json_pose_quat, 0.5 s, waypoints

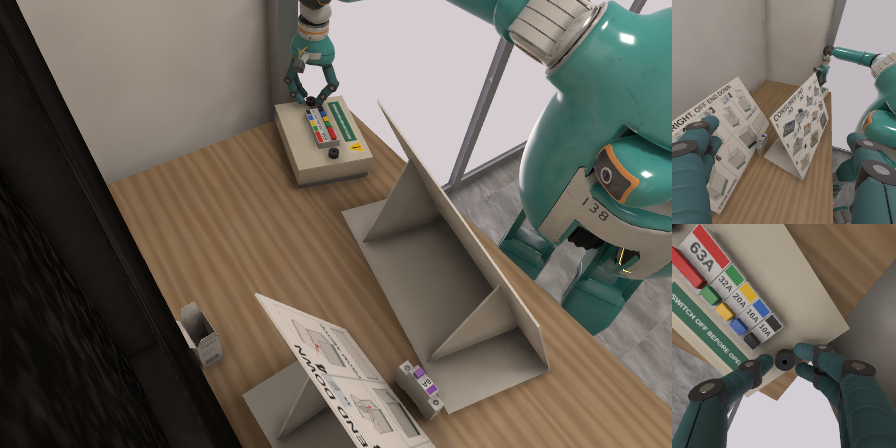R 98 -637 85, 1 0 -100, 28 -96 0, 21, tips 0 -20 145, 12 18 146, -12 19 147. L 453 117 412, -9 -91 -40, -100 10 1, 126, tips 0 75 145, 12 -74 147, -12 -74 147. Base. Camera 818 -150 739, -55 -30 -78, -55 83 7
{"right": {"position": [0.098, -0.637, 0.085], "rotation": [0.001, -0.990, -0.141, -0.006], "gripper": 0.021, "thumb": [0.000, -0.020, 0.145], "index": [0.012, 0.018, 0.146], "middle": [-0.012, 0.019, 0.147]}, "left": {"position": [0.453, 0.117, 0.412], "rotation": [0.409, 0.562, -0.618, 0.367], "gripper": 0.126, "thumb": [0.000, 0.075, 0.145], "index": [0.012, -0.074, 0.147], "middle": [-0.012, -0.074, 0.147]}, "base": [0.000, 0.000, 0.000]}

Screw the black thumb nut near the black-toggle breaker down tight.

{"right": {"position": [0.095, -0.637, 0.077], "rotation": [-0.001, -0.808, -0.589, -0.006], "gripper": 0.012, "thumb": [0.000, -0.016, 0.145], "index": [0.012, 0.014, 0.146], "middle": [-0.012, 0.013, 0.147]}, "left": {"position": [0.452, 0.117, 0.413], "rotation": [0.409, 0.562, -0.619, 0.368]}}
